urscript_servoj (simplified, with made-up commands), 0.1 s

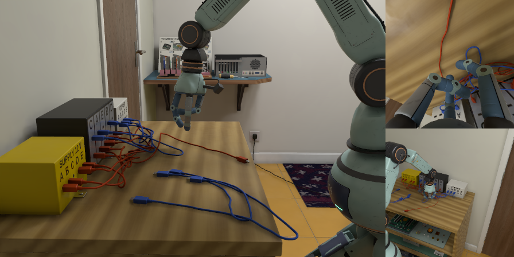R joints 14 15 108 10 43 -50, 443 -99 889, 8 5 -100, 87 48 10, 33, tips 0 29 103, 20 11 147, -19 11 147. Torso joints 185. Base. Camera 405 944 1160, 2 -96 -26, -100 -2 -1
servoj([0.2518, 0.2674, 1.8825, 0.1681, 0.7468, -0.8743])
rq_move(195)
set_thumb([0.000, 0.029, 0.103])
set_index([0.020, 0.011, 0.147])
set_middle([-0.019, 0.011, 0.147])
set_torso([0.185])
set_base([0.000, 0.000, 0.0000])

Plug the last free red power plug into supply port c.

servoj([0.2346, 0.2269, 1.9461, 0.1959, 0.7520, -1.1667])
set_base([0.000, 0.000, 0.0001])
